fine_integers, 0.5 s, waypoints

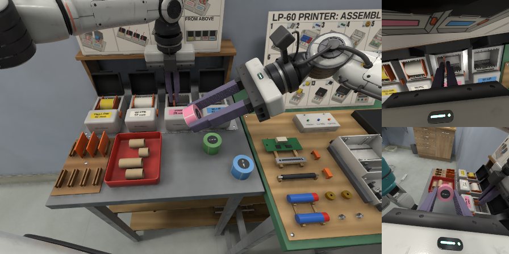R 419 66 149, -24 83 -50, 96 28 0, 49. L 583 168 54, 0 0 -100, 27 -96 0, 7. Base. Head 12 49. Camera 146 17 427, 65 14 -75, 21 -98 0
41931,6586,14888,-13209,-17491,-7569,4942,58265,16774,5426,31108,4360,-48,750,0,0,0,2130,8480

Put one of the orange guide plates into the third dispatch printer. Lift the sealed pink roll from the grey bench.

41926,6567,14878,-13209,-17488,-7569,3968,56058,18901,8060,31092,4364,-26,875,-5,7,3,2130,8480
